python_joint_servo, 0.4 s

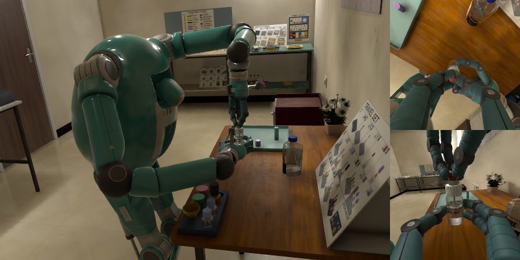R joints 31 42 -39 98 134 -46 -1, 393 -9 137, 1 100 -6, 100 -1 -1, 24, tips 0 -21 145, 12 21 146, -12 21 146. L joints 102 38 -79 104 96 -82 -147, 397 -3 207, -2 -3 -100, 59 -81 1, 0, tips 0 9 144, 12 -7 146, -12 -9 146. Torso joints 472. Base. Camera 627 -1092 587, -32 88 -34, 95 31 -8
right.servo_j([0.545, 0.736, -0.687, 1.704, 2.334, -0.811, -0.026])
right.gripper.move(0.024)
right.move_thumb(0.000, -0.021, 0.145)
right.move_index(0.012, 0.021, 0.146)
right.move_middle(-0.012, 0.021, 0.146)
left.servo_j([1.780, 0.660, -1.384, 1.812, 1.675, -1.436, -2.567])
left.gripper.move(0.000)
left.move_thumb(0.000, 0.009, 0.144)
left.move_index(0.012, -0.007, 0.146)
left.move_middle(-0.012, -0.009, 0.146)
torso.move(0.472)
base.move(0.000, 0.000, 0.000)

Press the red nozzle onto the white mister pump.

right.servo_j([0.545, 0.738, -0.687, 1.707, 2.334, -0.809, -0.024])
right.gripper.move(0.010)
right.move_thumb(0.000, 0.007, 0.131)
right.move_index(0.012, -0.002, 0.137)
right.move_middle(-0.012, -0.002, 0.137)
left.servo_j([1.778, 0.663, -1.385, 1.816, 1.674, -1.436, -2.558])
left.gripper.move(0.030)
left.move_thumb(0.000, 0.023, 0.146)
left.move_index(0.012, -0.023, 0.147)
left.move_middle(-0.012, -0.023, 0.147)
